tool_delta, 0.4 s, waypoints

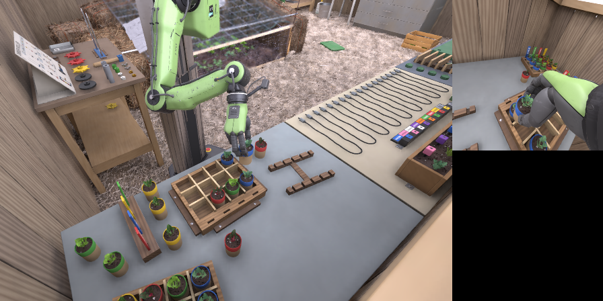R 54 496 527, 25 96 -11, -36 -2 -93, 40, tips 15 19 124, 24 74 125, 6 74 125, -10 42 57. Base. Camera 1485, -1 69 72, 100 2 0

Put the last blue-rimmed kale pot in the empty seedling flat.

R460500531501498507486t501508498i499496499m500497499r500499500
